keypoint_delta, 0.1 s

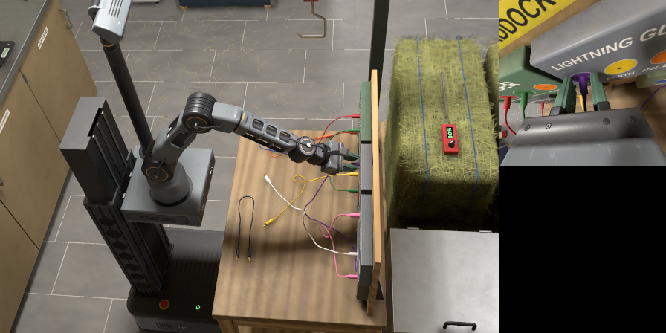R 177 1553 1172, 86 50 3, -12 26 -96, 27. Base. Camera 1812, -8 79 60, 99 10 0

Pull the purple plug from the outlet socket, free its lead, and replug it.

R500499500497507475503493526 B500500500
